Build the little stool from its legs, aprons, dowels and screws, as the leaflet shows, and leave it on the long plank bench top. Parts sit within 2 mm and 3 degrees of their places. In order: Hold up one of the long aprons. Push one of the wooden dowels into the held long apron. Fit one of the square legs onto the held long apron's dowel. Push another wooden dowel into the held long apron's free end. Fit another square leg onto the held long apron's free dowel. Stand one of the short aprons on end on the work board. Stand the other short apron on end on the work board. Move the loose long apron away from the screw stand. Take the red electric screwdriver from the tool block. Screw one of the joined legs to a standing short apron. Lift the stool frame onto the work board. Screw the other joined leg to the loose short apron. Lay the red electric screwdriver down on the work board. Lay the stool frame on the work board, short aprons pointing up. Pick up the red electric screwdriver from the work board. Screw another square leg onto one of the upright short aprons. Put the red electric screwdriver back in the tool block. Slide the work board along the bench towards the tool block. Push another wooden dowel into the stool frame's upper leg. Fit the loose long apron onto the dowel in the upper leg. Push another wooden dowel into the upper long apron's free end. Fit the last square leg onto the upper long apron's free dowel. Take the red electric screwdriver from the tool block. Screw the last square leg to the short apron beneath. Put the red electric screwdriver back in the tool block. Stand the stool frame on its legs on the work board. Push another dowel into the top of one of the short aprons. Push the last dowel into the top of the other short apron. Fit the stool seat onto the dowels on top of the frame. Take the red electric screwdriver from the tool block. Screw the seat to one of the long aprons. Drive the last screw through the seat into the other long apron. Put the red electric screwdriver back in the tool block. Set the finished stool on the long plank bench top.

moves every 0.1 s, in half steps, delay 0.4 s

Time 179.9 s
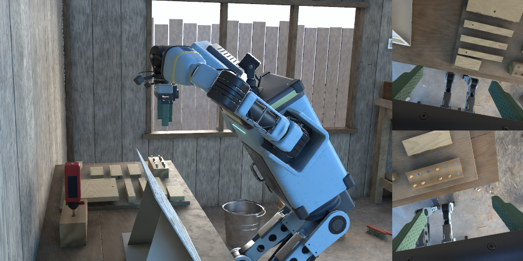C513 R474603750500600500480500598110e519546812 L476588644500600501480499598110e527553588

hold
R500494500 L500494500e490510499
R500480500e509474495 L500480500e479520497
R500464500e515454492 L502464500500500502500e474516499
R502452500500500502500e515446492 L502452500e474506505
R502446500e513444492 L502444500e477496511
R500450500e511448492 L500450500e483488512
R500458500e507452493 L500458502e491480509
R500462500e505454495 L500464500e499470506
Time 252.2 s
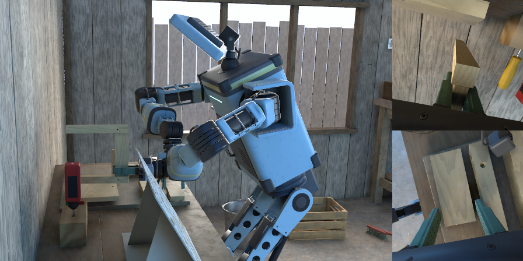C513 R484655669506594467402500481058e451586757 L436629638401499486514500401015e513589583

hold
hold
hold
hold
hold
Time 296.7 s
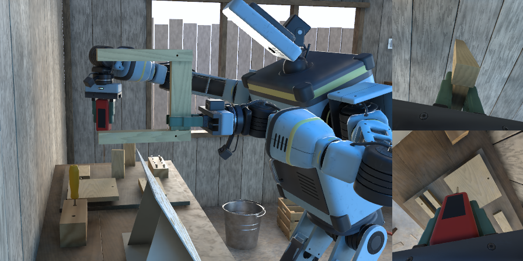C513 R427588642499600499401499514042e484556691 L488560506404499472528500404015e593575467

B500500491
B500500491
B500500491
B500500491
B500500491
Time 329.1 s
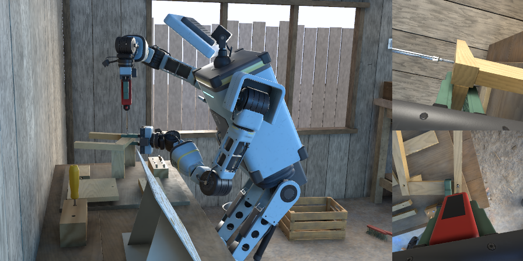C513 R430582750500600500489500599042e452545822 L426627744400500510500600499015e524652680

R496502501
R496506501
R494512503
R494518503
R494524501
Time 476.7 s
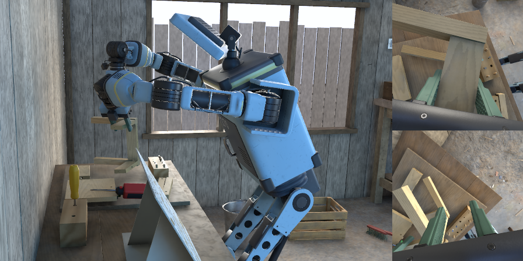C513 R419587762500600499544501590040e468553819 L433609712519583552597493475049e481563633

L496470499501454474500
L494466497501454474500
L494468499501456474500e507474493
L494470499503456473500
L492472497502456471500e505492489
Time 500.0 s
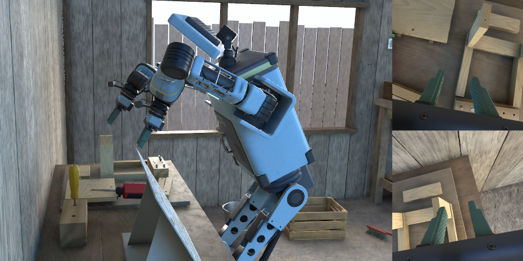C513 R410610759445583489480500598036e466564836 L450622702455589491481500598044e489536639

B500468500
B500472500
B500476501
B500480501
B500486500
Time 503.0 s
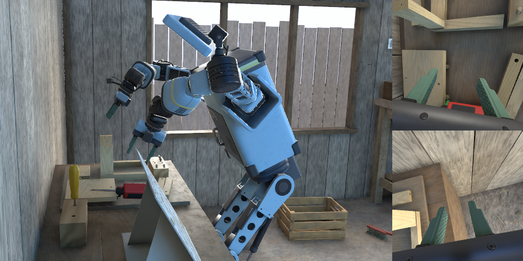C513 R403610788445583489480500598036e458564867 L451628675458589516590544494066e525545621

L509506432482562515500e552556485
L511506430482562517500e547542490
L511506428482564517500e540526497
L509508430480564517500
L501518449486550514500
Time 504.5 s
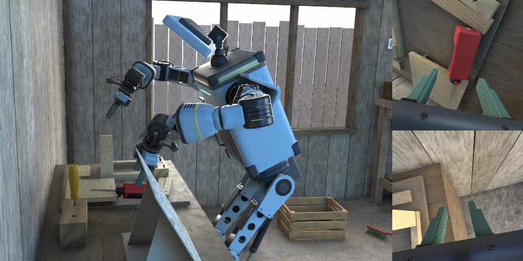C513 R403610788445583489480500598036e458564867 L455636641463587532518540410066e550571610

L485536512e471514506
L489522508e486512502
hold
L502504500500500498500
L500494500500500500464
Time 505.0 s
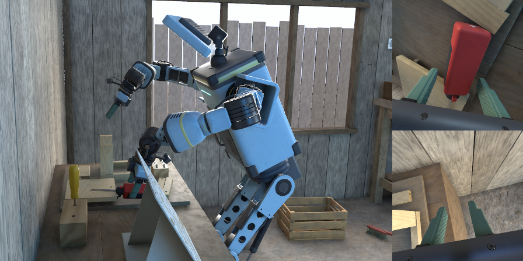C513 R403610788445583489480500598036e458564867 L449650645465588532520540411066e538572612

hold
hold
hold
hold
hold
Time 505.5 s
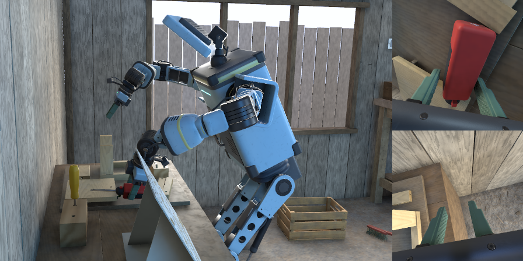C513 R403610788445583489480500598036e458564867 L448651645465588532520540411050e537573612

L498474502
L499448508502498500500
L499430520510494497500
R503496496500500498530 L501432536519488489500
R520482469501500492500 L499440553532480484500
R538464438504500485500 L499452569543474478500e482490504
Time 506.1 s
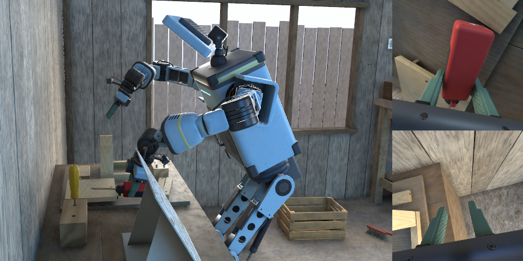C513 R403611787445583489480500598036e458564867 L448648646465588532520541411044e538573612

R551452415505498479500 L500458575549470473500
R556446406505500477500 L498458577549470471500
R560448405507500475500 L500460577548472467500
R560442403507498475500 L500456579548472465500
R560444403505498475500 L500456577548474463500e476498505
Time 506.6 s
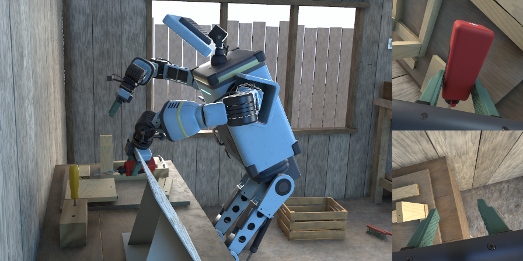C513 R408605779452587490480500598066e455561861 L448632659470582549541558430044e538570612

R560444403505500475500e490456394 L500456577547478461500e473498506
R562442405505500475500 L500456577545482458500e471512508
R560440405505500475500 L502454574545484458500e473526508
R560444403505498475500 L502458572544486454500e475538507
R558448404505498477500 L502456572542488452500e473544510
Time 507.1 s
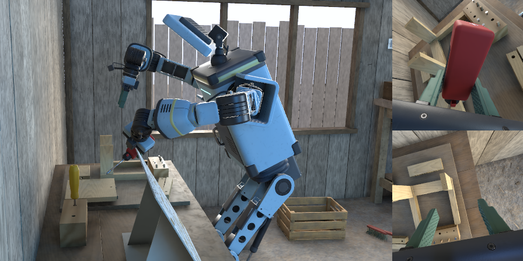C513 R425591753473596494479500598066e447550835 L448621680477562575574561472044e532570613

R553460400504500481500 L502454572540492452500e471546512
R545482399504500485500 L501458568538494455500e474552514
R531500413 L499464557533496461500e478544513
R518510437500500498500 L500472542526496470500e481532513
R506510467 L501484524514498482500e491520507
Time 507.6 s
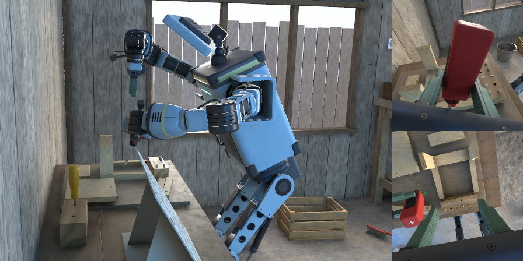C513 R442575724497600499478500598066e451539799 L448608702487533593597524505044e523579616

L501492508e498508502
hold
L500500500
hold
hold
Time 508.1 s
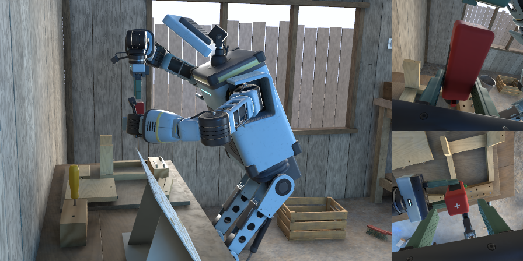C513 R447575709500600501478499598066e456540784 L448603711491517598600499510044e519586618

L500500500502500500500
hold
L500500500
hold
hold
R502520500
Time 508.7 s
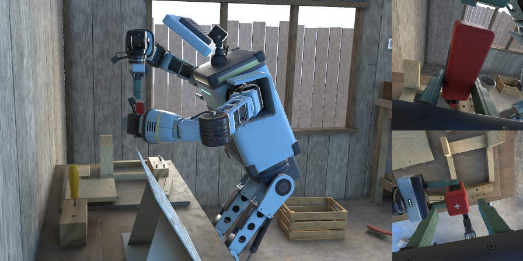C513 R447576710500600500478500598066e456540784 L448603711490517598600499510044e519587618

R504542499498502498500
R504558499
R504560499
R504562499
R502560500
R500556500
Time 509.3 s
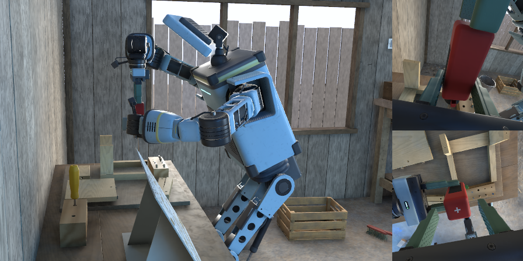C513 R447581709501600499479501598066e454542785 L448603711490517598600499510044e519587618

R502548500
R502536500
R502526500
R500512500
R500504500
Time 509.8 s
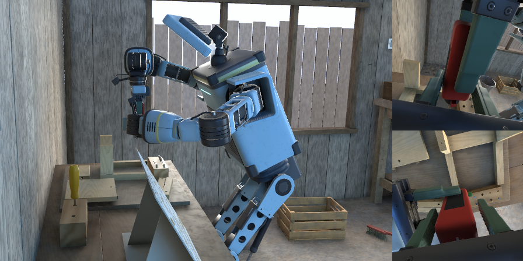C513 R447597709501600499479501598066e450550786 L448603711491517598600499510044e519587618

hold
R500502500500500500464
hold
hold
hold
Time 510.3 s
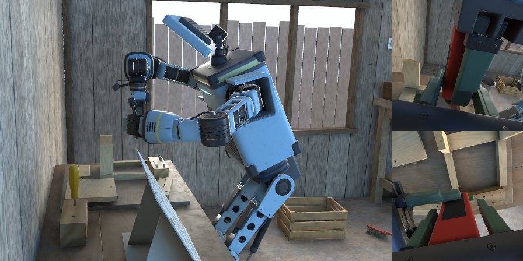C513 R447602709501600499479501598066e449553787 L448603711491517598600499510044e519587618

hold
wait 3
L500498500500500502540
L500498500500500502540
L500500500500500500540
L500502500500500500530
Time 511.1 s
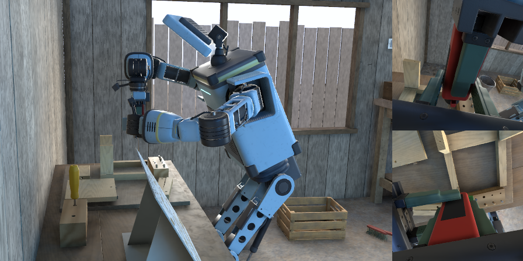C513 R447602709500600499479501598042e449553787 L448603711490517598600499510044e519587618

hold
hold
hold
hold
hold
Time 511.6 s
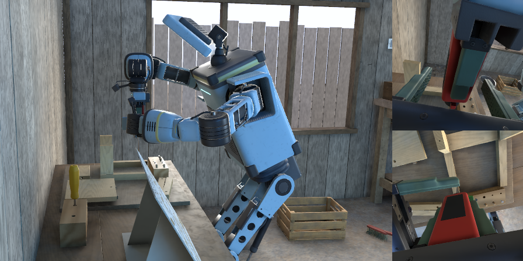C513 R447602709501600499479501598042e449553787 L447603711490517598600500510084e519587618

hold
L500512502502500500500
L501530504506500499500
R500498500500508500500 L499544504510500499500e501550510
R500498500500526500500 L497548504510500501500e504560514
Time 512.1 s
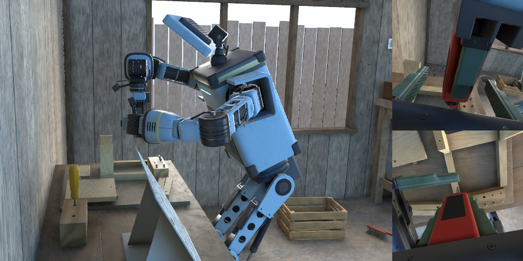C513 R447602709501600499479501598042e449553787 L447603711490517598600500510095e519587618

R500498500500544500500 L498538502508500501500e504546512
R500498500500560500500 L500516502e503520506
R500498502500570500500
R500496502500576500500
R502498500500576500500e506480499
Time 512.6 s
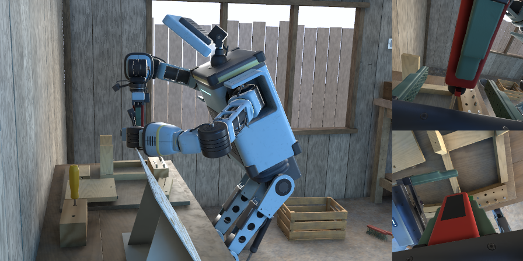C513 R447602709501600499492501600042e449553787 L447612712491511599600499510095e519596620

R500500500502576500500
R500498500502576500500
R500498500500576500500
R502498500500576500500
R500498500500574500500
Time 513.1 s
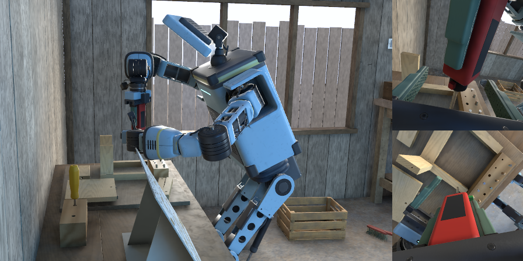C513 R447602709501600499555501583042e450550787 L447613712490510599600499510095e520598621

R500498500500564500500
R500498500500550500500
R500496500500534500500
hold
hold
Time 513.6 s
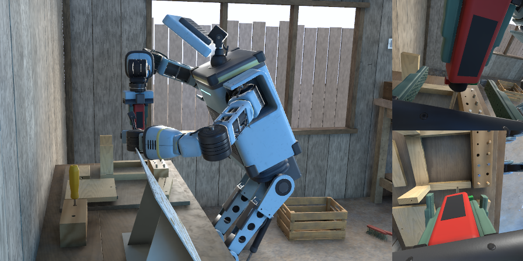C513 R447602709501600499597500524042e451546787 L447613712490510599600499510095e520598621

hold
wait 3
R502496500
hold
hold
hold
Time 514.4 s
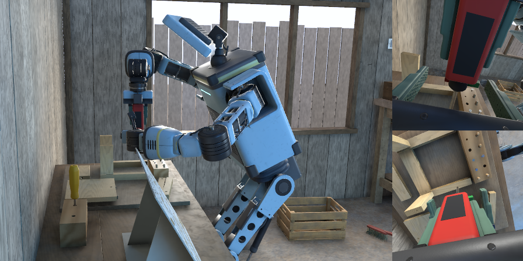C513 R447602709500600498600500509042e452546787 L447613712490510599600499510095e520598621

L488500500
L478500499
L478500499e485512512
L484500498e491516511
L486500498e493514509
L486500498e493510507
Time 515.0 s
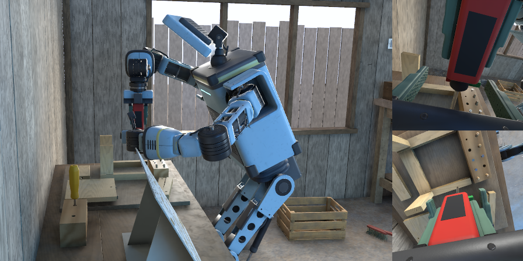C513 R448602709500600498600500509042e452546787 L446613712490510599600499510095e519598621

L486500498e493510507
L488500500e495508507
R500498500 Le497508506
L498500500
L512500500
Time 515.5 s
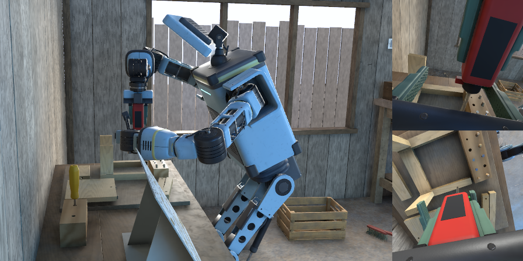C513 R448602709500600498600500509042e452545787 L441613712490510599600499510095e516602624

L525500503e523514493
L533500504e529522494
L533500504e530520496
L520498501e518510498
hold
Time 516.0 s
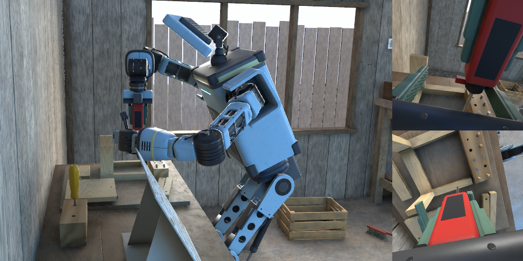C513 R447602709500600498600500509042e452545787 L441613712491510599600499509095e516603625

hold
hold
hold
hold
L502498471e514506496
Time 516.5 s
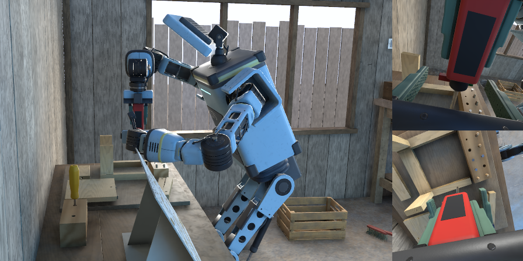C513 R447602709501600498600500509042e452545787 L447613712490510599600499510095e522607624

L507496443498500500500e527512494
L512500424492500499500e535502487
R504498501 L516506421482500500460
R518502512502498500500 L522522437464500499460
R535504522502494500500 L528536454447502499460
R555508531500490500500 L531544464439502500460
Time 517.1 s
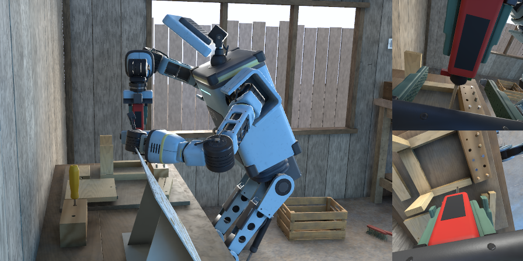C513 R447602709501600498600500509042e452545787 L448613706490510599600499510095e525608623

R563508534500488500500 L529546464437502498460
R557508531502488500500e500484518 L529544464435502499460
R542506525502490500500 L531542462437502498463
R524502515 L531540460437502498500
L531540458437504496500e490474497
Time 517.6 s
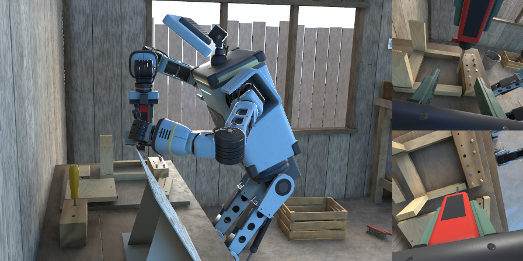C513 R454603713500600499599500513042e451544791 L454620691491545589600502509051e532598617

L531538458437504496500e482478500
L531536458437504496500
L531534458437504496500
L529528458439504496500
L526524464449504497500
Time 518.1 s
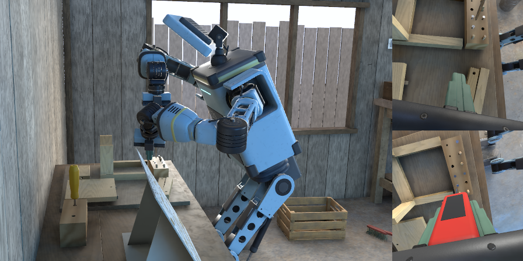C513 R464605718500600500598500520042e451542794 L462631680495587550600503504000e532590614

L519518475461504497500
L510512487477502497500
L503504496
hold
hold
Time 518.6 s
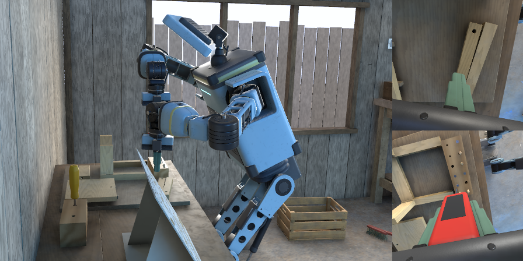C513 R464605718500600500598500520042e451542794 L470639669499600498600501500000e526589616

hold
hold
R502510500
R502522500498500500500
R502524500
R500516500
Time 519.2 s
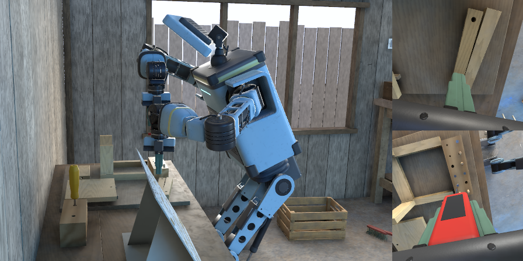C513 R464605718500600500598500520042e451542794 L472641668500599488600500499000e524589617

R500508500
hold
hold
hold
R500502500
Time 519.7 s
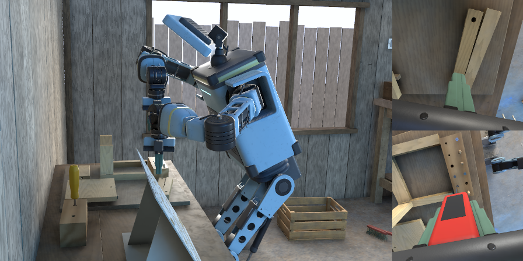C513 R464610718500600499598500520042e450545794 L472641668500599488600500499000e524589617

R502504500
R502508500
R502510498
hold
R500510500
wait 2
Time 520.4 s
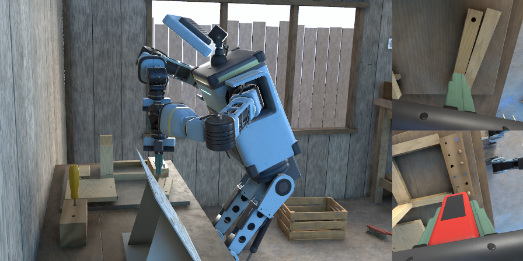C513 R464611718500600499598500520042e450545793 L472641668500599488600500498000e524589617

hold
hold
hold
hold
hold
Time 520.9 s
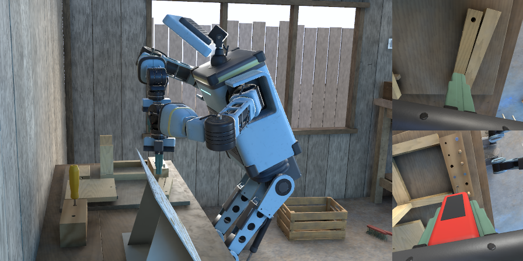C513 R464611718500600500598500520042e450545793 L472641668500599488600500499000e524589617

hold
hold
hold
hold
hold
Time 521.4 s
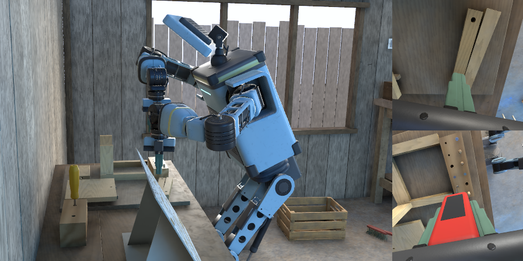C513 R464611718500600499598500520042e450545793 L472641668500599488600500498000e524589617

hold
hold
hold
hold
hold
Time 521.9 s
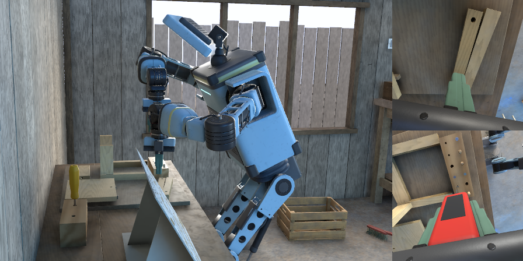C513 R464611718500600499598500520042e450545793 L472641668500599488600500498000e524589617

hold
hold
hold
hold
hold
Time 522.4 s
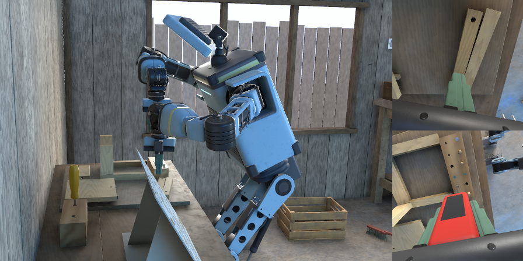C513 R464611718500600499598500520042e450545793 L472641668500599488600500498000e524589617

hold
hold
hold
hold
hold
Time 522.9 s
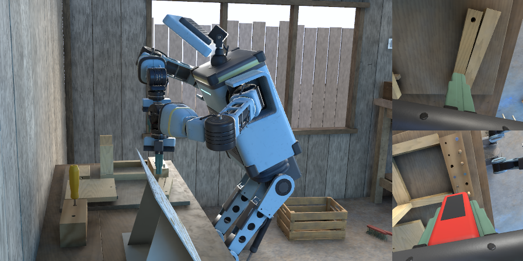C513 R464611718500600500598500520042e450545793 L472641668500599488600500498000e524589617

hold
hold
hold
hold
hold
